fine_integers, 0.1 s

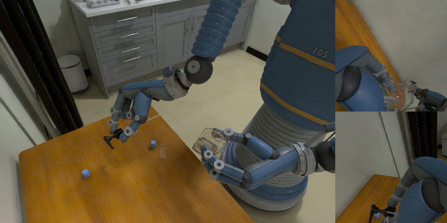R 925 -165 191, 68 22 -70, 23 -97 -8, 12, tips 27 48 197, 29 100 200, 11 72 101, -18 69 90. L 713 44 203, 32 -95 -1, -90 -31 29, 39, tips 26 -40 198, 37 -106 199, 7 -105 199, -22 -103 194. Camera 1026 271 679, -40 -61 -69, -84 55 0
92530,-16455,19099,-27419,-2766,-11262,1226,2668,4772,19742,2867,9953,19964,1137,7223,10149,-1837,6864,8995,71319,4413,20293,15401,-7914,12252,3896,2646,-4035,19764,3685,-10557,19946,707,-10484,19931,-2190,-10279,19391

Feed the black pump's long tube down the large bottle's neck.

90496,-12657,25847,-25864,-3797,-12107,0,2811,6246,19366,3068,8579,19575,1133,7234,10151,-1835,6869,8985,71312,4418,20336,15427,-7881,12252,2415,2632,-6337,19164,3674,-9274,19622,686,-9773,19731,-2117,-9830,19267
